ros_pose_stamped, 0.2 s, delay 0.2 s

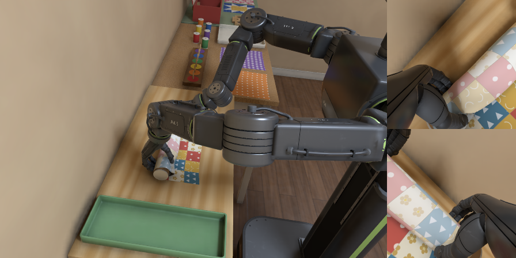R 575 -111 32, 29 0 -96, 95 8 29, 51, tips 13 7 104, 17 71 105, 4 71 105, -11 71 103, -23 73 92. L 578 74 30, -45 0 -89, -89 6 45, 44, tips 13 -11 104, 18 -68 105, 3 -67 105, -11 -66 102, -23 -64 92. Base. Camera 444 664 661, 6 -77 -63, -99 -14 7
right_pose: {position: {x: 0.5749, y: -0.1108, z: 0.0323}, orientation: {x: 0.670, y: 0.728, z: 0.099, w: 0.106}}
right_gripper: {position: 0.0511}
right_thumb: {thumb_x: 0.0126, thumb_y: 0.0074, thumb_z: 0.1043}
right_index: {index_x: 0.0172, index_y: 0.0710, index_z: 0.1052}
right_middle: {middle_x: 0.0036, middle_y: 0.0713, middle_z: 0.1053}
right_ring: {ring_x: -0.0109, ring_y: 0.0709, ring_z: 0.1025}
right_little: {little_x: -0.0233, little_y: 0.0732, little_z: 0.0922}
left_pose: {position: {x: 0.5784, y: 0.0743, z: 0.0296}, orientation: {x: 0.668, y: -0.707, z: -0.158, w: 0.168}}
left_gripper: {position: 0.0441}
left_thumb: {thumb_x: 0.0133, thumb_y: -0.0106, thumb_z: 0.1044}
left_index: {index_x: 0.0178, index_y: -0.0679, index_z: 0.1051}
left_middle: {middle_x: 0.0031, middle_y: -0.0667, middle_z: 0.1050}
left_ring: {ring_x: -0.0105, ring_y: -0.0659, ring_z: 0.1024}
left_little: {little_x: -0.0230, little_y: -0.0638, little_z: 0.0920}
base: {forward: 0.0000, left: 0.0000, turn_left: 0.000}

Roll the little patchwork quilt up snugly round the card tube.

right_pose: {position: {x: 0.5744, y: -0.1122, z: 0.0316}, orientation: {x: 0.677, y: 0.735, z: 0.028, w: 0.030}}
right_gripper: {position: 0.0551}
right_thumb: {thumb_x: 0.0126, thumb_y: 0.0054, thumb_z: 0.1043}
right_index: {index_x: 0.0172, index_y: 0.0730, index_z: 0.1052}
right_middle: {middle_x: 0.0036, middle_y: 0.0733, middle_z: 0.1053}
right_ring: {ring_x: -0.0110, ring_y: 0.0740, ring_z: 0.1025}
right_little: {little_x: -0.0233, little_y: 0.0752, little_z: 0.0912}
left_pose: {position: {x: 0.5777, y: 0.0753, z: 0.0297}, orientation: {x: 0.684, y: -0.722, z: -0.074, w: 0.071}}
left_gripper: {position: 0.0290}
left_thumb: {thumb_x: 0.0135, thumb_y: -0.0241, thumb_z: 0.1028}
left_index: {index_x: 0.0178, index_y: -0.0610, index_z: 0.1051}
left_middle: {middle_x: 0.0032, middle_y: -0.0637, middle_z: 0.1043}
left_ring: {ring_x: -0.0106, ring_y: -0.0639, ring_z: 0.1024}
left_little: {little_x: -0.0227, little_y: -0.0645, little_z: 0.0919}
base: {forward: -0.0001, left: -0.0001, turn_left: 0.000}
